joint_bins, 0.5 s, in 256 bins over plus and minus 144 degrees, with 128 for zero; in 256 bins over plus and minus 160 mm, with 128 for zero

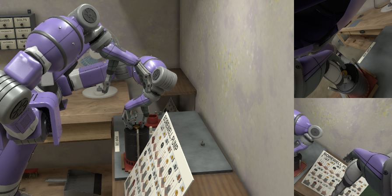R joints 35 121 51 115 117 -88 46, 378 -243 393, 0 0 -100, 100 0 0, 96, tips 15 -12 123, 21 106 124, 4 106 125, -13 107 122. L joints 138 11 -93 81 135 -115 -124, 419 16 163, -3 0 -100, 93 -36 -3, 23, tips 25 -28 124, 23 -69 125, 4 -64 124, -10 -43 56. Torso joints 305. Base. Camera 344 -1233 707, 9 94 -33, 99 -10 -3

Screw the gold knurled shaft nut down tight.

128 128 128 128 128 128 128 255 128 128 128 128 128 128 128 128 128 128 128 128 131 128 126 128 130 128 127 144 117 141 127 128 122 128 129 118 129 128 129 133 128 128 128 128
